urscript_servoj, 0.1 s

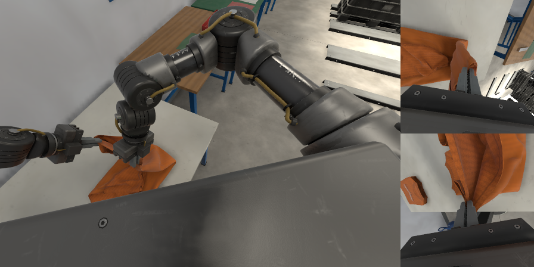R joints 91 -12 -98 103 -55 5 -21, 298 178 256, -27 38 -89, 66 -60 -45, 3. L joints 87 78 -97 139 -52 -16 12, 406 317 255, 38 -37 -85, 63 -57 53, 3. Torso joints 854. Base. Head -12 62. Camera 114 -13 730, 46 -10 -88, -21 -98 0
servoj([1.5933, -0.2034, -1.7040, 1.7964, -0.9605, 0.0786, -0.3717]) # right
rq_move(247) # right
servoj([1.5106, 1.3536, -1.6987, 2.4312, -0.9072, -0.2856, 0.2090]) # left
rq_move(248) # left
set_torso([0.854])
set_base([0.000, 0.000, 0.0000])
set_head([-0.2088, 1.0815])

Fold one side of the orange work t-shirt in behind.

servoj([1.5905, -0.1885, -1.7024, 1.8088, -0.9558, 0.0686, -0.3701]) # right
rq_move(255) # right
servoj([1.5064, 1.3408, -1.6978, 2.4230, -0.9004, -0.2876, 0.2006]) # left
rq_move(249) # left
set_base([-0.001, 0.000, 0.0095])
